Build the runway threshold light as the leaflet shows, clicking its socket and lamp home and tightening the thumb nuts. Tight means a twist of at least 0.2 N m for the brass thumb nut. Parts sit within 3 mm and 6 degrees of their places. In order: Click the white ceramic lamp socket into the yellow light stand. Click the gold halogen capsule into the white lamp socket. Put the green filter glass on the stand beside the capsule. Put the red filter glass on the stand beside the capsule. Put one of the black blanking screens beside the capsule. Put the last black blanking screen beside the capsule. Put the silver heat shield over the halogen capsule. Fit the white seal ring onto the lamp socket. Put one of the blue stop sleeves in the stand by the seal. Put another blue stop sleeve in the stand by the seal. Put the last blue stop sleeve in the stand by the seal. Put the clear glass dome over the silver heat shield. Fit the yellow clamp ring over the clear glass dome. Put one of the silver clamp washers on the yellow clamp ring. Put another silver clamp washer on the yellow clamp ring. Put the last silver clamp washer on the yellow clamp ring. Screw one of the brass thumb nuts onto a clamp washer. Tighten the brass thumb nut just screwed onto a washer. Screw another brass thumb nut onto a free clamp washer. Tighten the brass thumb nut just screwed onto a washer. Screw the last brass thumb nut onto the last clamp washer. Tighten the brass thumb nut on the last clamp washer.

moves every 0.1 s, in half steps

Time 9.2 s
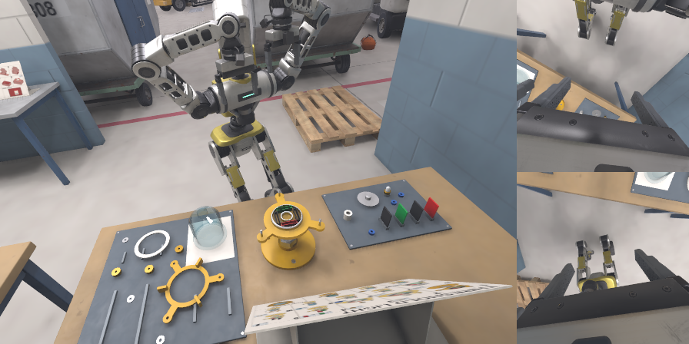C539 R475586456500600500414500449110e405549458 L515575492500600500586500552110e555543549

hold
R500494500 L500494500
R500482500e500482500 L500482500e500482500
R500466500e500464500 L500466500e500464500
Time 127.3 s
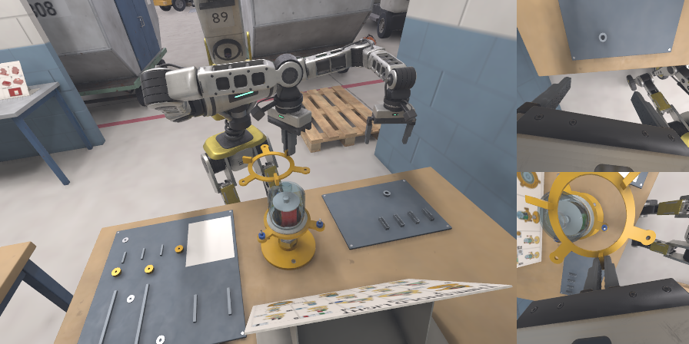C539 R511602393500600499436501577007e440550391 L597629434500600500401500514110e592574505

B540500499
B538500499
B525500500
hold
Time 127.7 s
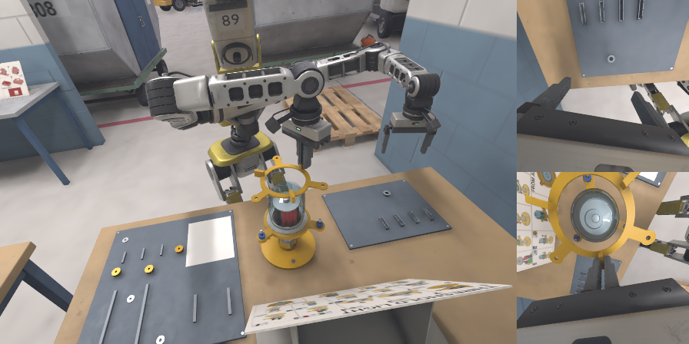C539 R519603378500600500436500577007e447550378 L605629419500600500401499515110e600574492

hold
R497498505498502499500
R500500500
hold
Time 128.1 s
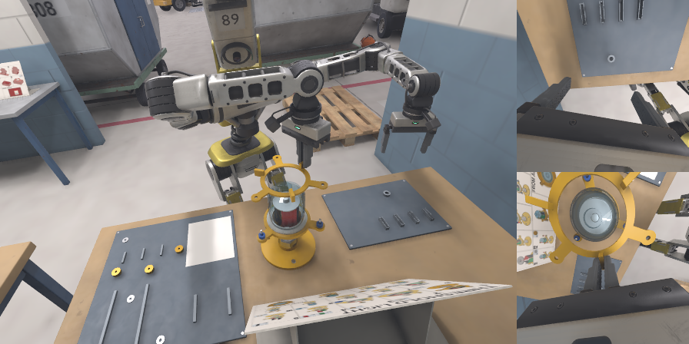C539 R519602379500600500437500578007e447550378 L605629420500600500401500515110e600574492

hold
hold
hold
R500510500499500502500
R500520500
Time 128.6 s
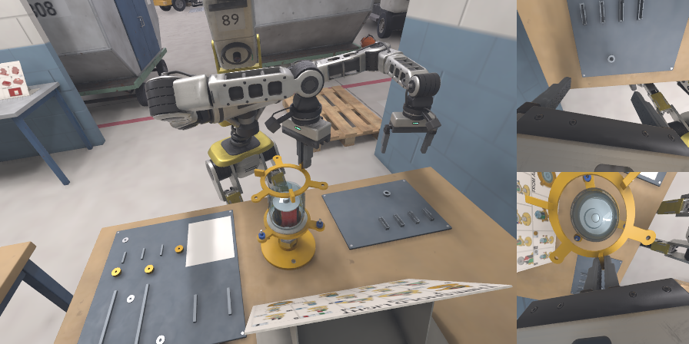C539 R519603379500600500437500578007e447550378 L605629420500600500401500515110e600574492

R500532500499498502500
R500542500
R500546500
R500548500
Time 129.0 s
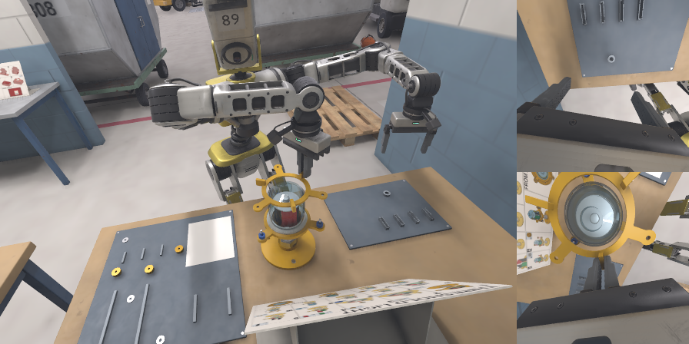C539 R519612379499600499436500577007e447554376 L605629420500600500401500515110e600574492

R500550500
R500550500
R500548500
R500548500
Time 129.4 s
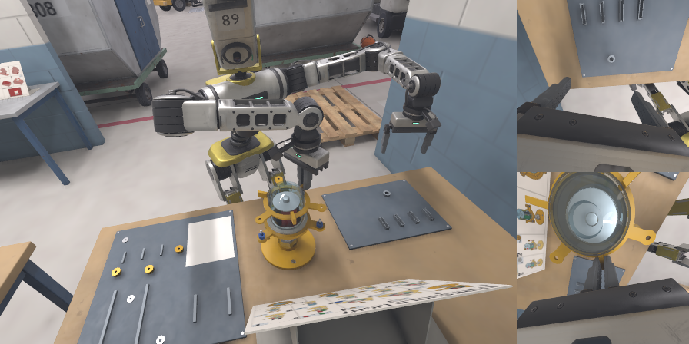C539 R519623379499600499436500577007e448559374 L605629420500600500401500515110e600574492

R500544500
R500536500e505510498
R500530500
R500524500
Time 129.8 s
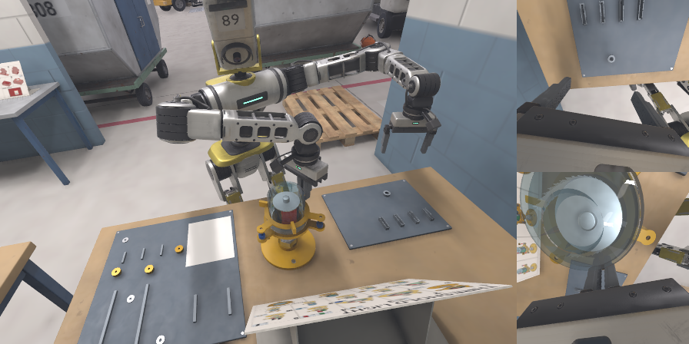C539 R519632379499600499436500577007e449562373 L605629420500600500401500515110e600574492

hold
R499502502
hold
hold
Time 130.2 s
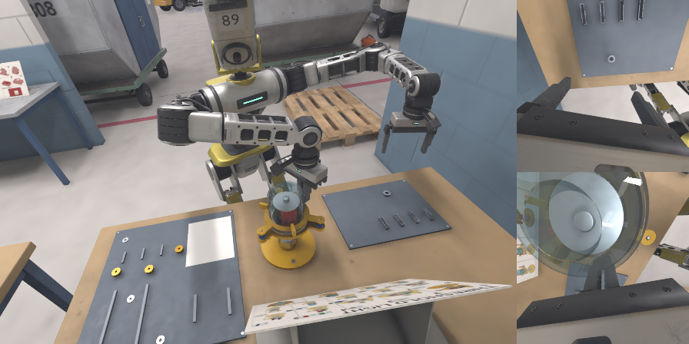C539 R519633379499600499436500577007e449563373 L605629420500600500401500515110e600574492

R500508500
R501518498500500500510
hold
R500504500
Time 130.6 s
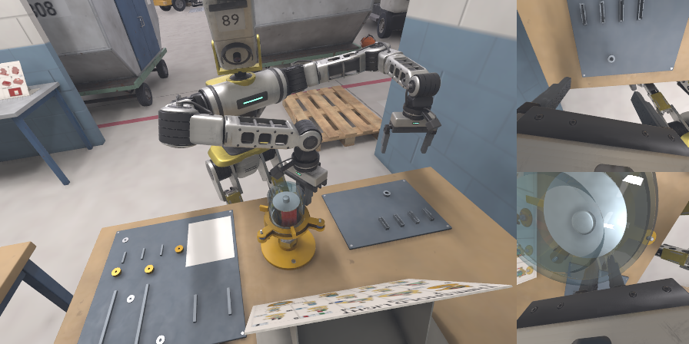C539 R519636379499600499437500577017e450564372 L605629420500600500401500515110e600574492

hold
R500498500
R500480500
R500458500
